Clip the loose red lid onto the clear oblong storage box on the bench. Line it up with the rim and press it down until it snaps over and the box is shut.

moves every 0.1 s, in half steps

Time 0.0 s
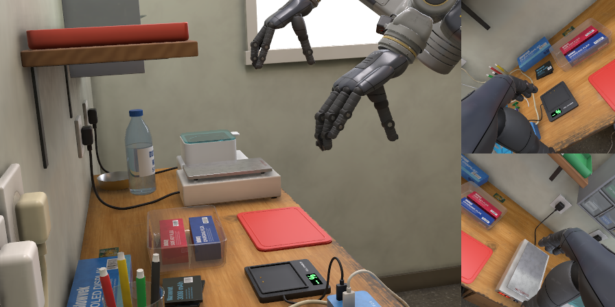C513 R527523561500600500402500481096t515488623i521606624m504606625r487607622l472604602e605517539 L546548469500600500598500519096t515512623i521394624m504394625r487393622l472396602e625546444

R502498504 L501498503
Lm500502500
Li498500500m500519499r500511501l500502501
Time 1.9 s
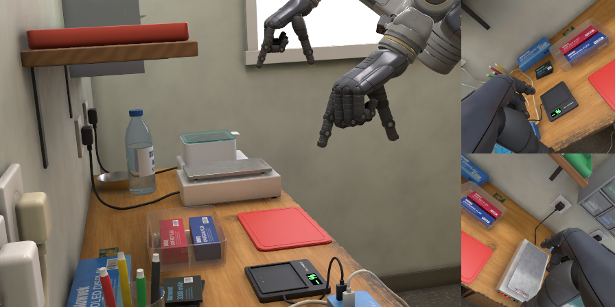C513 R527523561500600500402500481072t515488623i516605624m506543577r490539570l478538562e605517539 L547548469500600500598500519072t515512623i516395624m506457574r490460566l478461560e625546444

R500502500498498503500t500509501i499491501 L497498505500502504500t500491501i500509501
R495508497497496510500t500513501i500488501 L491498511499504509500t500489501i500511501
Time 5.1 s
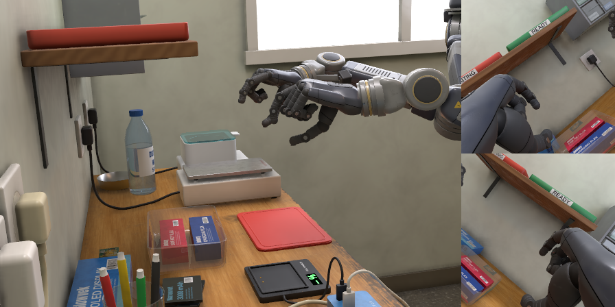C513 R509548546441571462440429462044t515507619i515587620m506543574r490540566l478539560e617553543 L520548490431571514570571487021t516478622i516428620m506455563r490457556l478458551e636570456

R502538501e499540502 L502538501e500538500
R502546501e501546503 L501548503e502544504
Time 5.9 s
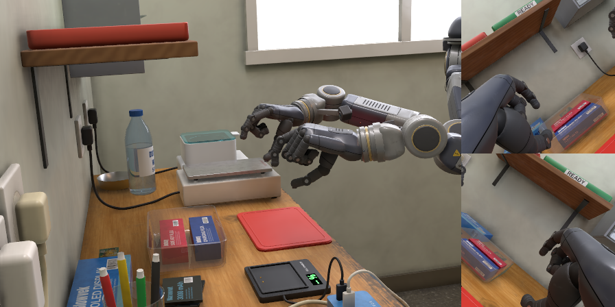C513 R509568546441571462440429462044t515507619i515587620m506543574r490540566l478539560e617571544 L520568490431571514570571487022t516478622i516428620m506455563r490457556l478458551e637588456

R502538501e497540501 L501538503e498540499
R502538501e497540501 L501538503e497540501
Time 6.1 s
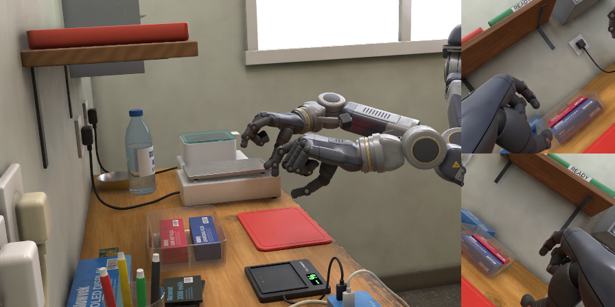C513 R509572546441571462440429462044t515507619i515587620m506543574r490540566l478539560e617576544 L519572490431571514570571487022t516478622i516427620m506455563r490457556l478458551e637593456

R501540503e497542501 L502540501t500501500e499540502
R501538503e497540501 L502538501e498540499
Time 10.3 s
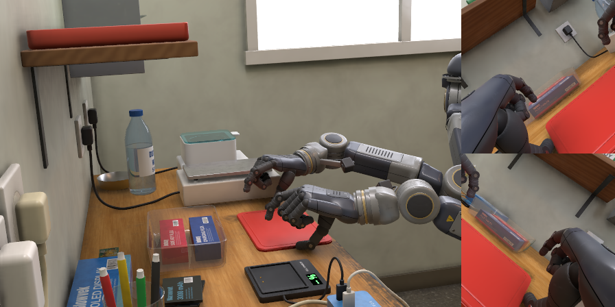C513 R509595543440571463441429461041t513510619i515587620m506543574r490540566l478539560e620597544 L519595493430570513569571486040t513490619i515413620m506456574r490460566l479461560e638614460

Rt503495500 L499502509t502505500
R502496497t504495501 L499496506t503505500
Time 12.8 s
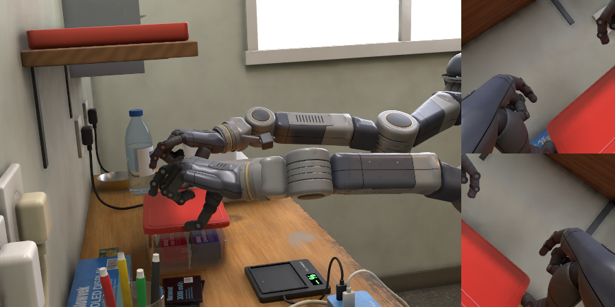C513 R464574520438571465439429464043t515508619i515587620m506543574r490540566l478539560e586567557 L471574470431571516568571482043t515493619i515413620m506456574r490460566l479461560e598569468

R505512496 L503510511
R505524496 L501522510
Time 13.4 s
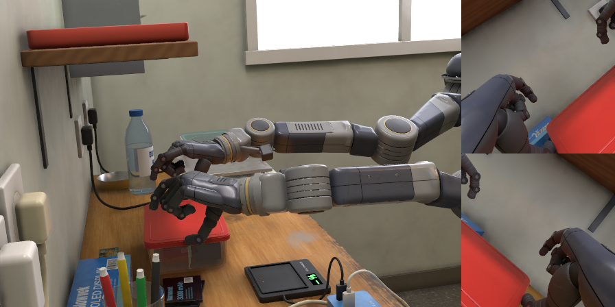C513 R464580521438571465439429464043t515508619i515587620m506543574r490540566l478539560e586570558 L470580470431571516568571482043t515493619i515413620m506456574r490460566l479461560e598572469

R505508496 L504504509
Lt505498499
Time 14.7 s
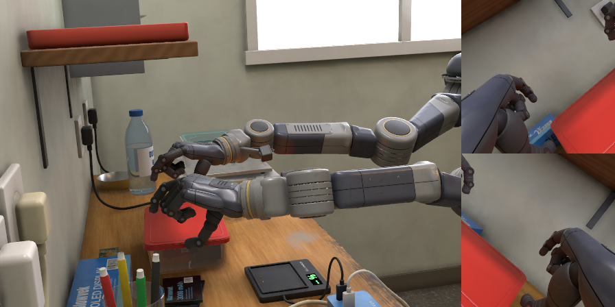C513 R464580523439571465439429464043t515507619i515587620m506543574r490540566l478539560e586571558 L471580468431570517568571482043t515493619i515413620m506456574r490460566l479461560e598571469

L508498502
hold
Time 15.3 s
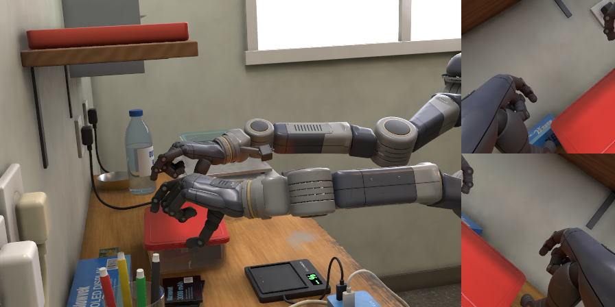C513 R464579522439571465439429464043t515507619i515587620m506543574r490540566l478539560e586570558 L471579468431571517568571482044t515493619i515413620m506456574r490460566l479461560e599572469

R508476470 L501476533
R510498455 L500496548
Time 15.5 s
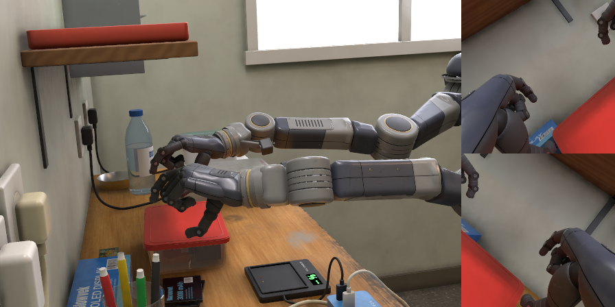C513 R464576519439571465439429464043t515507619i515587620m506543574r490540566l478539560e587568557 L471576471431570517568571482044t515493619i515413620m506456574r490460566l479461560e598571469

R509516466 L499516537
R504528486 L502526517
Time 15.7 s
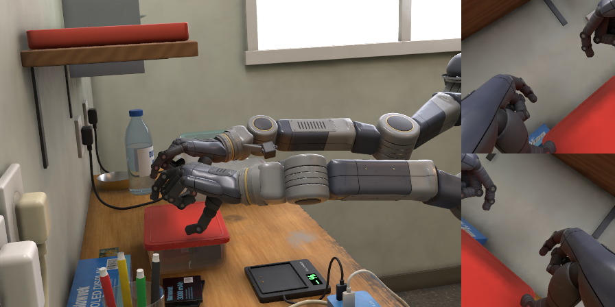C513 R465578515439571465439429464043t515507619i515587620m506543574r490540566l478539560e587568557 L470578476431571517568571482044t515493619i515413620m506456574r490460566l479461560e598573470

R504530498 L504528505
R503528502e500506504 L505528503
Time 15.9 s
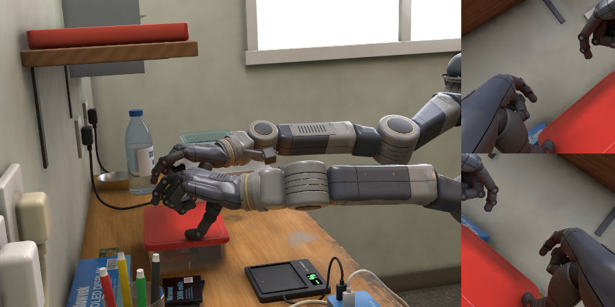C513 R465580515438570465439429465040t515511619i515587620m506543574r490540566l478539560e587570557 L471580476431570517568571482041t515491619i515413620m506456574r490460566l479461560e598575470

R500536500t500496500 L502536504
R498540496t500492501 L498540503t501506501
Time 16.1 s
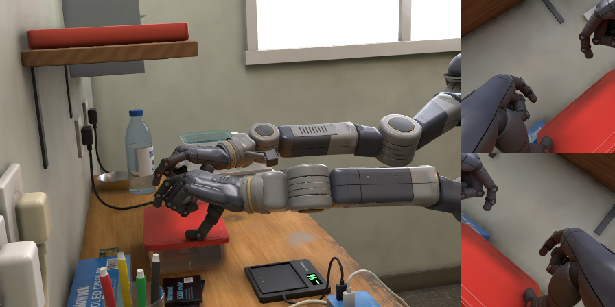C513 R466581515438570465439429465036t515514618i515587620m506543574r490540566l478539560e587570557 L471581476430570517568572482037t514487619i515413620m506456574r490460566l479461560e599576471

R496538495t500489501 L495538504t501509501
R494536494t500486501 L494536503t501511501
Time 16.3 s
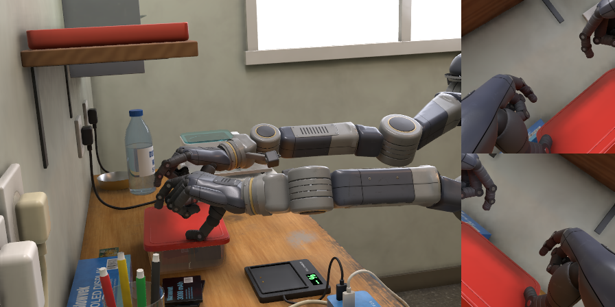C513 R466581515438570465439429465033t515517618i515587620m506543574r490540566l478539560e587570557 L472581476431570517568571482035t514485618i515413620m506456574r490460566l479461560e598575471

Rt500483501 Lt502514501
Rt499481501 Lt502516501
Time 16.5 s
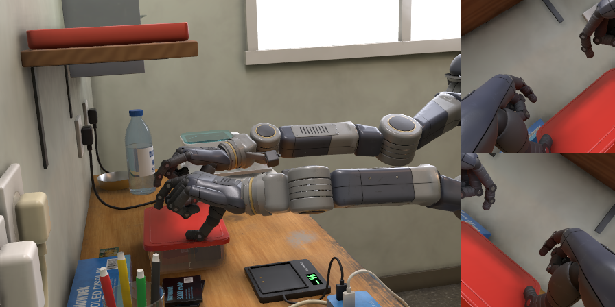C513 R466582515438571465438429465033t516517619i515587620m506543574r490540566l478539560e587569557 L472581476431570517568571482035t514485618i515413620m506456574r490460566l479461560e598575471

Rt499479500 Lt502517501
Rt499477500 Lt502519501
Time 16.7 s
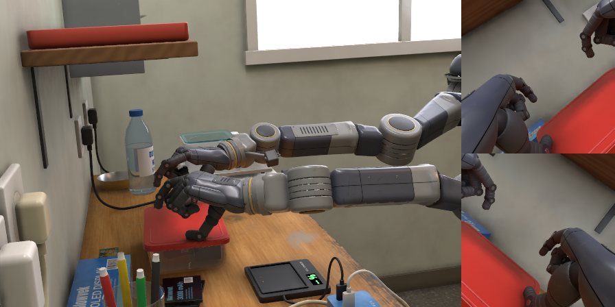C513 R466581516439571465438429465034t516517619i515587620m506543574r490540566l478539560e587569557 L472581476431570517568571482036t515486619i515413620m506456574r490460566l479461560e598575471

R493534491t499475499 L493534505t502520500
R495522493t498474499 L494522506t502520500
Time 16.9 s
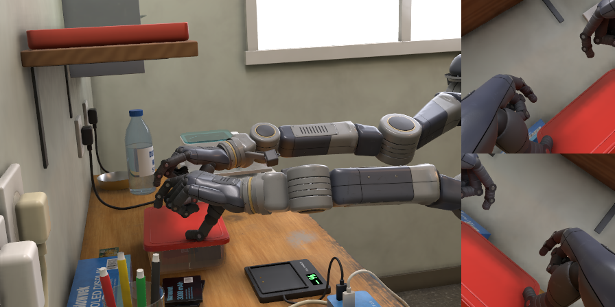C513 R466581515438571465438429465035t516516619i515587620m506543574r490540566l478539560e587569557 L471581476431570517568571482037t515487619i515413620m506456574r490460566l479461560e598575471

R495506493t498474498 L495510504t502520499e502500489
R496492495t498475497 L496494502t503519498e503494490
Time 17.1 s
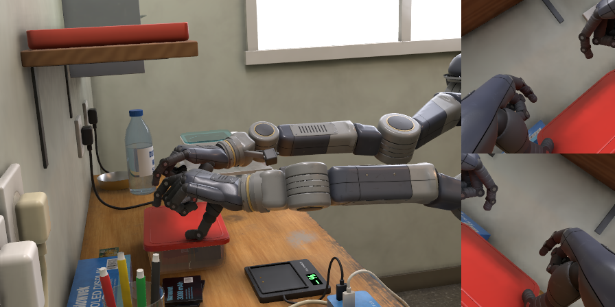C513 R465580515439571465438430465039t516511619i515587620m506543574r490540566l478539560e587569557 L471580476431571517568571482041t515491619i515413620m506456574r490460566l479461560e598574470

R500476500 L502478501
R506454506t499484497 L507454500
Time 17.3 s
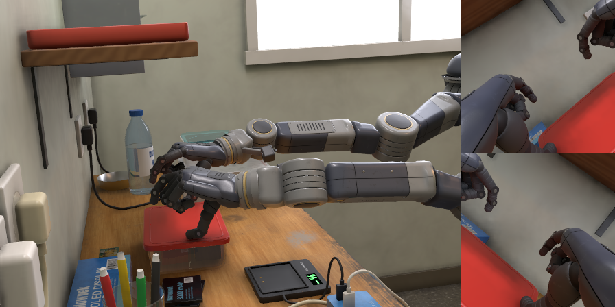C513 R464578515439571465438430464050t515500618i515587620m506543574r490540566l478539560e586567557 L470579476432571517569570482050t516499619i515413620m506456574r490460566l479461560e598573470

R515436511t499494498 L515434495t501506498
R534430522t500510501 L537430492t499492501
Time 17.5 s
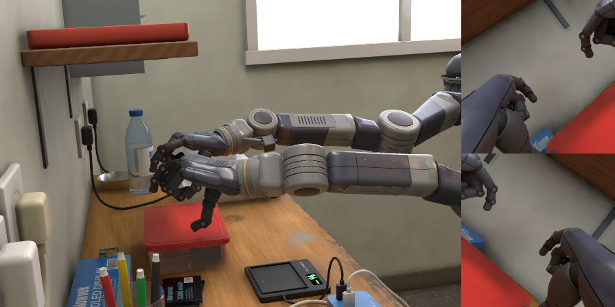C513 R465572515439571465439429464058t514492616i515587620m506543574r490540566l478539560e587565555 L471572475431571517568571482056t517506617i515413620m506456574r490460566l479461560e599571467

R555444532t501514503 L562440492t498488502
R571458537t501512502e550508450 L578456493t498489502
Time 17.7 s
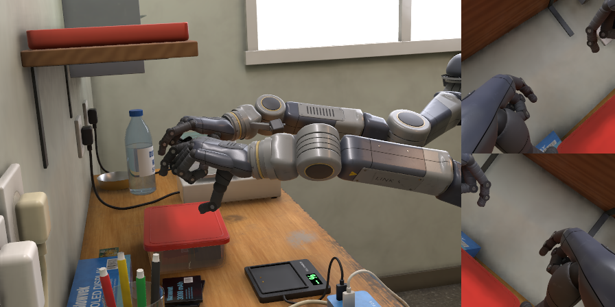C513 R471565519438570465439429464050t514501618i515587620m506543574r490540566l478539560e592566550 L477565474431571516568571482049t516499619i515413620m506456574r490460566l479461560e603572460

R576466540t500506501e552508454 L585466497
R572474540t500502500e546510465 L583472497
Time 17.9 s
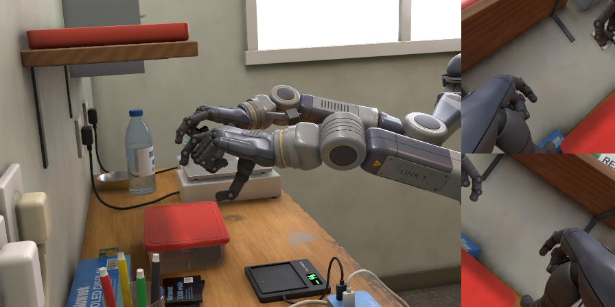C513 R479561523438570465439429465044t515506619i515587620m506543574r490540566l478539560e599567544 L486562473431570516568571482044t515494619i515413620m506456574r490460566l479461560e610575452

R565478536 L573474499
R548484528 L553480501501502498500e531504472
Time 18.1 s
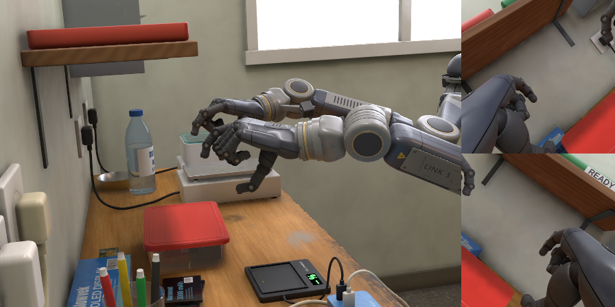C513 R487559526438570465440429465044t515507619i515587620m506543574r490540566l478539560e603568541 L494559472431570516568571483043t515493620i515413620m506456574r490460566l479461560e615577447

R531490518 L534486501e522502483
R516496509 L518492501e510500492
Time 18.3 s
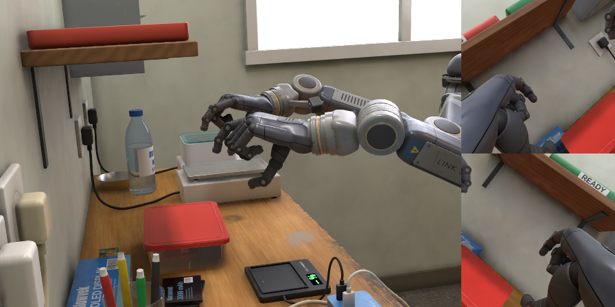C513 R490557528438570465439429464044t515507619i515587620m506543574r490540566l478539560e605568540 L498557472431571517568571482043t515493619i515413620m506456574r490460566l479461560e618577445

R506498506
hold
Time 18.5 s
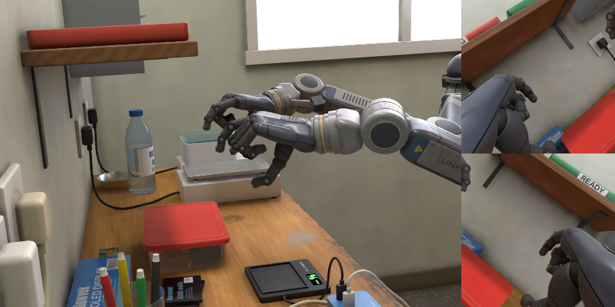C513 R491557529438570465439429464044t515507619i515587620m506543574r490540566l478539560e605568540 L499557472431571517569571482043t515493619i515413620m506456574r490460566l479461560e618577444

hold
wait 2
L501498503
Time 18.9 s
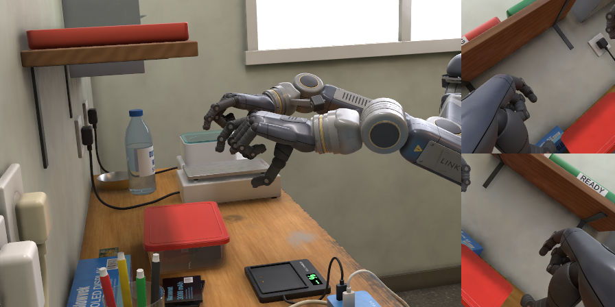C513 R491557529438571465439429464044t515507619i515587620m506543574r490540566l478539560e605568540 L499557472432571517569571482043t515493619i515413620m506456574r490460566l479461560e618577444

L499498502
hold
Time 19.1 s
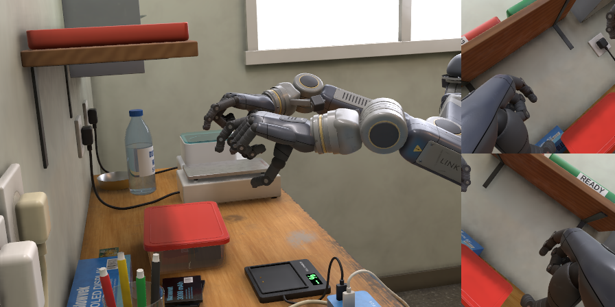C513 R491557529438571465439429464044t515507619i515587620m506543574r490540566l478539560e605568540 L499557472432571517569571482043t515493619i515413620m506456574r490460566l479461560e618577444

hold
hold
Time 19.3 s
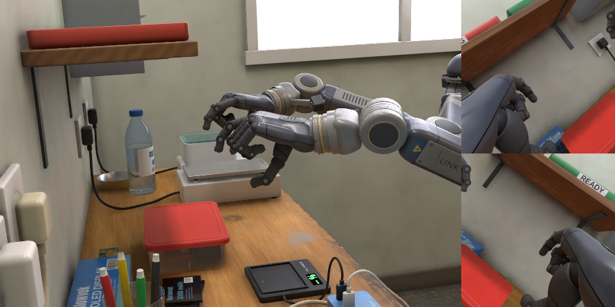C513 R491557529439571465439429464044t515507619i515587620m506543574r490540566l478539560e605568540 L498557472432571517569571482043t515493619i515413620m506456574r490460566l479461560e618577444

hold
hold
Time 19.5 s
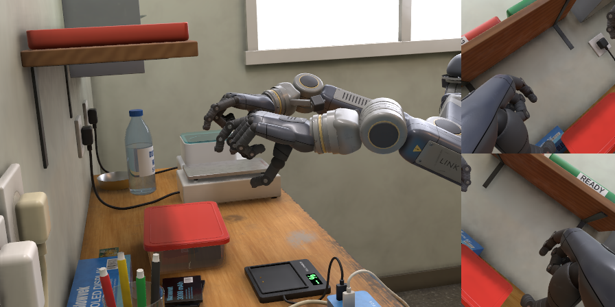C513 R491557529438571465439429464044t515507619i515587620m506543574r490540566l478539560e605568540 L498557472431571517569571482043t515493619i515413620m506456574r490460566l479461560e618577444

hold
hold
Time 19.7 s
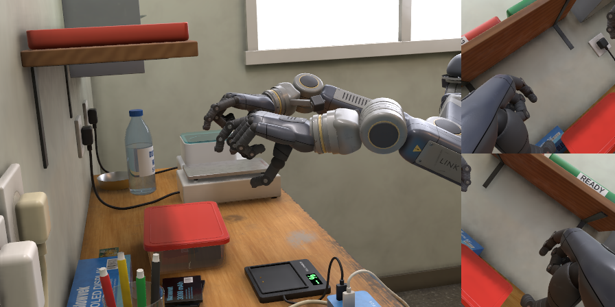C513 R491557529438571465439429464044t515507619i515587620m506543574r490540566l478539560e605568540 L498557472431571517569571482043t515493619i515413620m506456574r490460566l479461560e618577444

hold
hold
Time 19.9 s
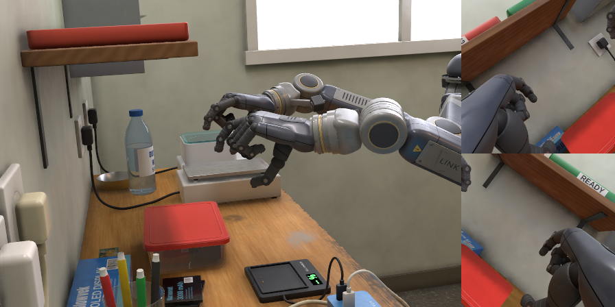C513 R491557529439571465439429464044t515507619i515587620m506543574r490540566l478539560e605568540 L498557472431571517569571482043t515493619i515413620m506456574r490460566l479461560e618577444

done
